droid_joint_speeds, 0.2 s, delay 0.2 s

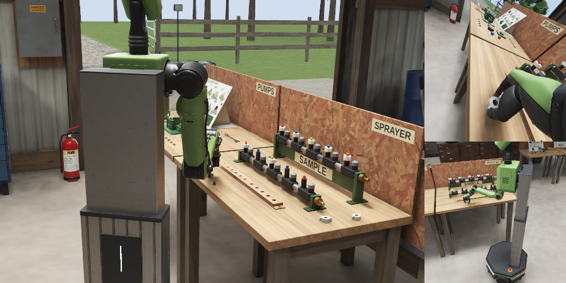R joints 10 0 93 -66 1, 548 -158 27, 0 0 -100, 100 -1 0, 14, tips 15 27 124, 15 68 125, 7 44 67, -10 41 59. Torso joints 810. Base. Camera -1494 -506 743, 95 16 -27, 17 -99 2

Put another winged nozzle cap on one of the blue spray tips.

[0.38, 0.30, -0.17, -0.23, 0.47, 1.00, 0.000, 0.000, 0.000, 0.000, 0.000, 0.000, 0.000, 0.000, 0.000, 0.000, 0.000, 0.000, 0.000, 0.000, 0.000, 0.00]
